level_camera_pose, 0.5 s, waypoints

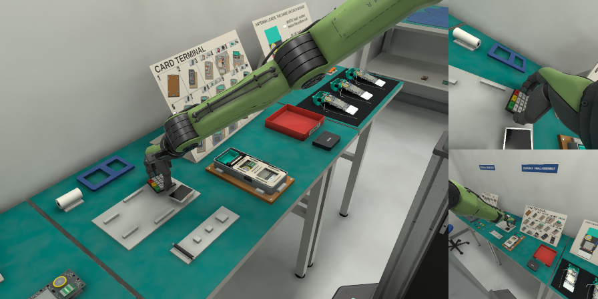R -166 596 718, -2 100 1, -61 -1 79, 51, tips 15 14 124, 24 80 125, 6 80 125, -10 40 66. Base. Camera 1443, 0 57 82, 100 0 0
R458649430498600501439499579051t500500500i500500500m500500500r500500500 B500500500

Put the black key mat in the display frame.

R458649429499600500438499579031t500512499i499494500m500494499r500500497
